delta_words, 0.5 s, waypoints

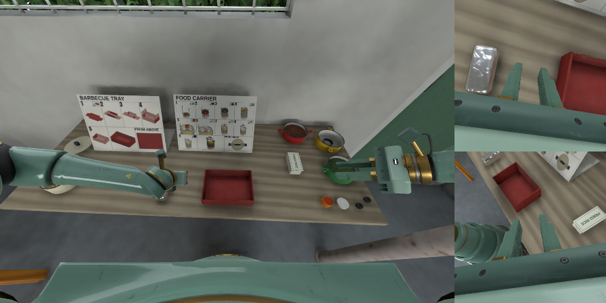R 326 373 228, -69 64 35, 45 0 89, 28. L -198 546 308, -1 82 57, 100 2 0, 26. Base. Head 0 52. Camera 682, 0 78 62, 100 0 0

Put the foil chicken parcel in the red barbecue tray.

R right 0 L left 94 down 41 near 39 ccw 4 open 70
